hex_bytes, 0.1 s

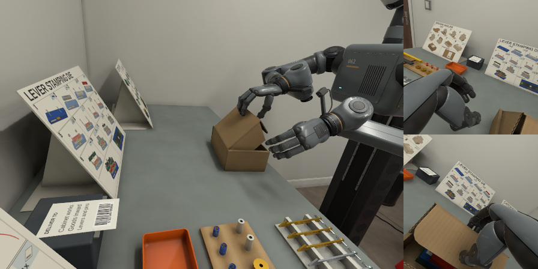R 201 200 723, -31 95 -5, -94 -32 -15, 44, tips 16 16 123, 26 77 124, 6 77 124, -15 77 121. L 234 223 540, -65 64 40, 55 3 84, 29, tips 17 -24 124, 26 -69 124, 6 -69 124, -15 -70 121. Base. Camera 369, 4 38 92, 99 -11 0

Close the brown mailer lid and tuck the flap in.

7FD7F28277EA8018008D48008008008008008008008008008008008007FF7F280280C8057DFB3F800800800800800800800800800800800800800800800
